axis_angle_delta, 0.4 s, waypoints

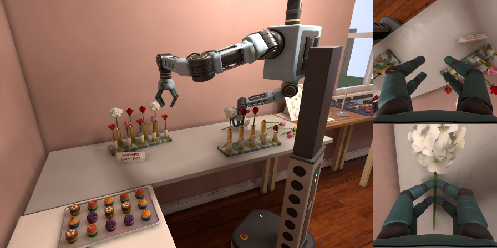R 460 -257 837, 36 -35 -87, -83 30 -46, 1, tips 19 -8 131, 19 10 131, -19 9 131, -19 -9 131. L 492 398 1135, 0 0 -100, 81 59 0, 35, tips 18 25 131, 19 -26 131, -19 -25 131, -19 26 131. Base. Camera -356 1134 1442, 65 -67 -35, -72 -69 -3

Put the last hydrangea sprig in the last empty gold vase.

right position: -2.0 0.2 6.1; rotation: -0.54 -0.30 0.79 12.9; gripper: 0.0; thumb: 0.0 0.7 -0.3; index: 0.0 -0.9 -0.4; middle: 0.0 -0.9 -0.4; ring: 0.0 0.7 -0.3
left position: -0.1 0.0 0.0; rotation: 0.95 -0.31 0.03 0.1; gripper: 3.5; thumb: 0.0 0.1 0.0; index: 0.0 0.0 0.0; middle: 0.0 0.0 0.0; ring: 0.0 0.0 0.0
base: 0.0 0.0 0.0
